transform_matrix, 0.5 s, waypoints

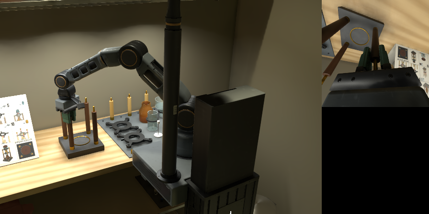R 461 365 191, 0 0 -100, -46 89 0, 21. Base. Camera -929 735 880, 78 -47 -41, -51 -86 2
matrix: -0.888 -0.460 0.002 0.461 -0.460 0.888 0.003 0.365 -0.003 0.002 -1.000 0.191; gripper: 0.021
base: 0.000 0.000 0.000

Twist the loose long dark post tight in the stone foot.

matrix: -0.923 0.385 0.004 0.461 0.385 0.923 0.001 0.364 -0.003 0.003 -1.000 0.192; gripper: 0.015
base: 0.000 0.000 -0.001
